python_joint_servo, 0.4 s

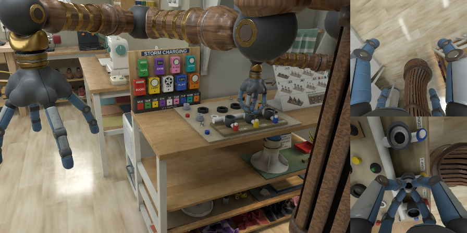R joints 87 64 -105 127 61 -94 -64, 475 -384 97, 0 0 -100, -28 96 0, 24, tips 0 -22 175, 25 0 176, 0 22 175, -22 -2 176. L joints -5 88 84 123 -92 -96 61, 376 624 327, -1 0 -100, 100 -1 -1, 195, tips 0 110 179, 110 0 179, 0 -110 179, -110 0 179. Torso joints 377. Camera -231 768 639, 68 -60 -41, -66 -75 0
right.servo_j([1.514, 1.118, -1.831, 2.216, 1.056, -1.649, -1.114])
right.gripper.move(0.024)
right.move_thumb(0.000, -0.022, 0.175)
right.move_index(0.025, 0.000, 0.176)
right.move_middle(0.000, 0.022, 0.175)
right.move_ring(-0.022, -0.002, 0.176)
left.servo_j([-0.086, 1.539, 1.464, 2.148, -1.604, -1.677, 1.067])
left.gripper.move(0.195)
left.move_thumb(0.000, 0.110, 0.179)
left.move_index(0.110, 0.000, 0.179)
left.move_middle(0.000, -0.110, 0.179)
left.move_ring(-0.110, 0.000, 0.179)
torso.move(0.377)

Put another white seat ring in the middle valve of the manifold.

right.servo_j([1.515, 1.116, -1.836, 2.213, 1.050, -1.645, -1.115])
right.gripper.move(0.010)
right.move_thumb(0.000, -0.016, 0.171)
right.move_index(0.009, 0.000, 0.167)
right.move_middle(0.000, 0.009, 0.167)
right.move_ring(-0.008, 0.000, 0.167)
